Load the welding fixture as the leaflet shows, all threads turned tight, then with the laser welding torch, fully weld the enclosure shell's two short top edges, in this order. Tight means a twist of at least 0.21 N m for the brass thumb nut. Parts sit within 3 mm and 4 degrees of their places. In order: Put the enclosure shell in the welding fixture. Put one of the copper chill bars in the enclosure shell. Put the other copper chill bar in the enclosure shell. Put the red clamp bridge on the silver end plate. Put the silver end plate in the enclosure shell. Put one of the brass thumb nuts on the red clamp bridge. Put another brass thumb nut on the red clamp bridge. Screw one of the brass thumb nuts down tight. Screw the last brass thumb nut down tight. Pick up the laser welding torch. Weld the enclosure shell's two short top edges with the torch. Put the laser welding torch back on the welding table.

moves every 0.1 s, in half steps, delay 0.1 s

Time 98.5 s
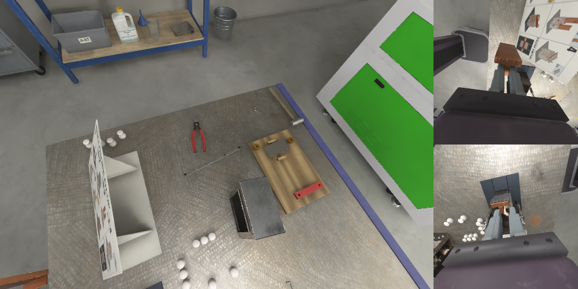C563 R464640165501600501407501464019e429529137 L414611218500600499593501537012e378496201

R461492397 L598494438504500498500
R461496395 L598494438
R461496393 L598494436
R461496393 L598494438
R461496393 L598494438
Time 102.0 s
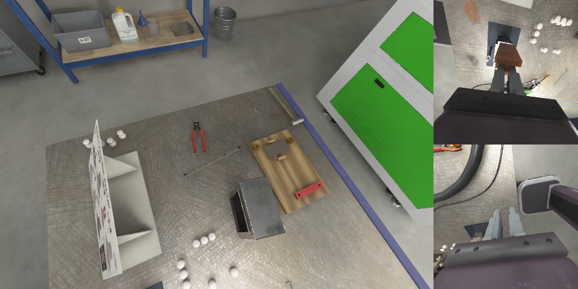C563 R443639103501600500407501463019e429512101 L461622186509600504593490537012e404518183

L498502496502500500500
L498502496
L498504496
L496502498
L494500500
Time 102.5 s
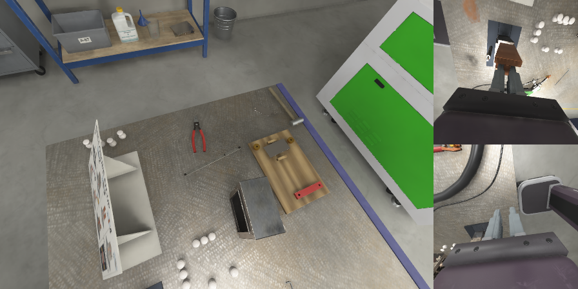C563 R443639103501600500407501463019e429512101 L461625185509600504593490537012e405520182

L492496499
L492494499
L494496500
L498498500500500502500
L500500500500500504500
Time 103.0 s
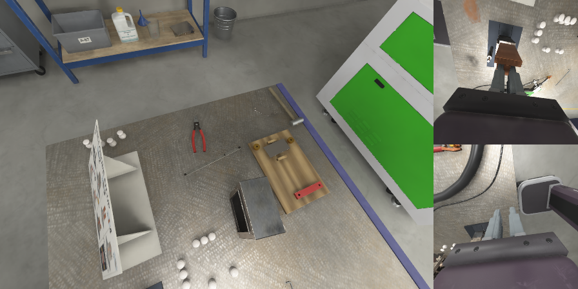C563 R442639103501600500407501463019e429512101 L461626184508600504593491537012e405520182

L500500502500500504500
L500502502500500504500
L500500502500500504500
L500498502
hold
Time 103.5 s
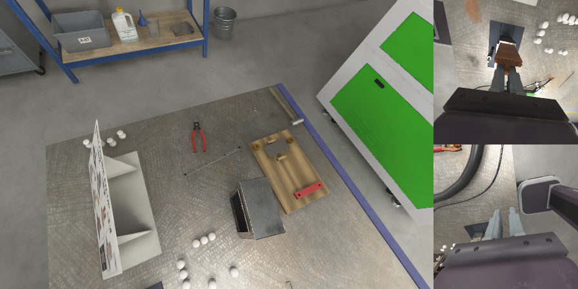C563 R443639103501600500407501463019e429512101 L461628185505600503593494537012e406523183

L498492502
L498492502500500500500
hold
hold
L498496502502500502500
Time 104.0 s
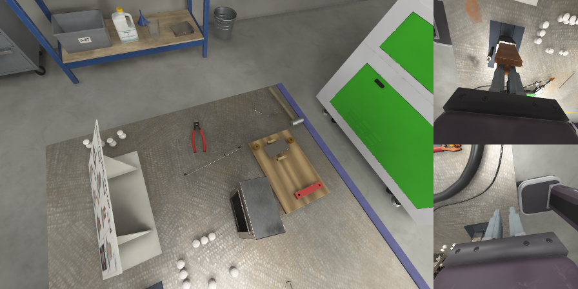C563 R443639103501600500407501463019e429512101 L462628185505600502593495537012e407523183

L500500502
L502512502500500504500
L504526502498500504500
L504544504500500504500
L502556504
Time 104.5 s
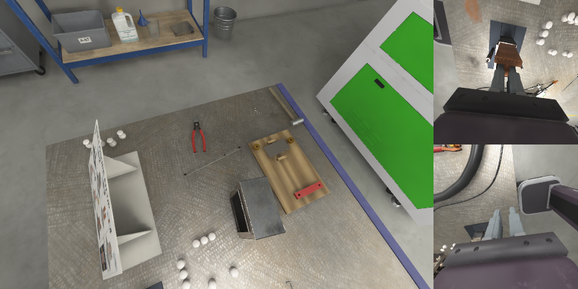C563 R442639103501600500407501463019e429512101 L463634185501600501593499537012e410531184

L500568504502500500500
L500570504
L498566504502500500500
L498554504
L498540502
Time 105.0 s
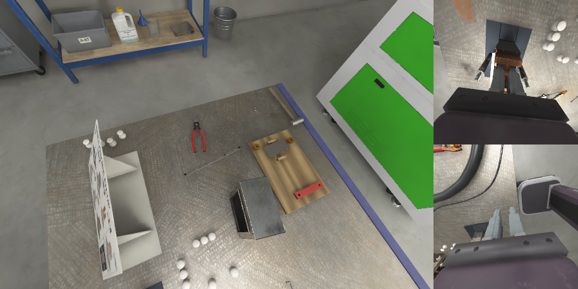C563 R442639103501600500407501463019e429512101 L463653186500600501593500537012e413546184

L498528502
L498516502
L498508502
L500502502
L500500500
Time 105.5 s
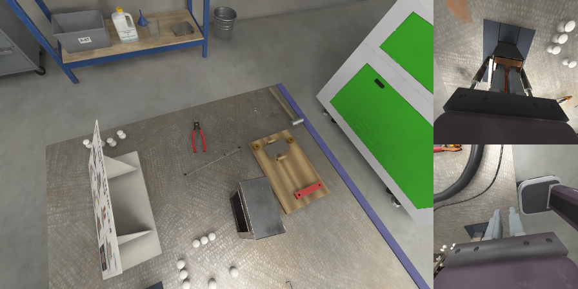C563 R442638103501600500407501463019e429512101 L463659186500600501593500537012e414552184

hold
hold
L500494502
hold
hold
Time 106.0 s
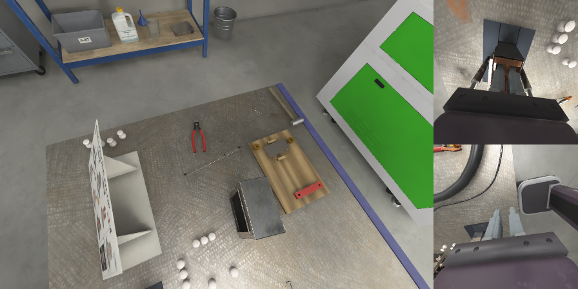C563 R443639103501600500407501463019e429512101 L463659186500600501593500537012e414552184

hold
L498494500
hold
hold
hold
